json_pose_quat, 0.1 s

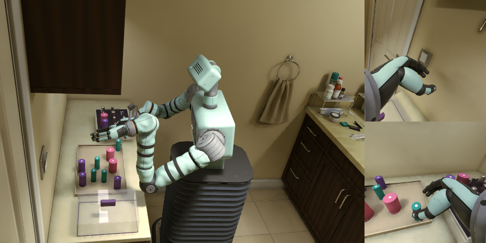R 458 -106 948, 30 62 -72, 90 -43 1, 51, tips 12 7 105, 18 71 105, 3 71 105. L 541 267 1212, 89 -30 -33, -35 -93 -11, 31, tips 13 -17 104, 18 -61 105, 4 -61 105. Base. Camera 432 1388 2013, -16 -83 -53, -99 10 14
{"right": {"position": [0.458, -0.106, 0.948], "rotation": [0.195, -0.785, -0.495, -0.316], "gripper": 0.051, "thumb": [0.012, 0.007, 0.105], "index": [0.018, 0.071, 0.105], "middle": [0.003, 0.071, 0.105]}, "left": {"position": [0.541, 0.267, 1.212], "rotation": [0.062, 0.797, -0.178, 0.574], "gripper": 0.031, "thumb": [0.013, -0.017, 0.104], "index": [0.018, -0.061, 0.105], "middle": [0.004, -0.061, 0.105]}, "base": [0.000, 0.000, 0.000]}

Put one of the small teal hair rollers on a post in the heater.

{"right": {"position": [0.459, -0.106, 0.947], "rotation": [0.195, -0.786, -0.495, -0.315], "gripper": 0.052}}
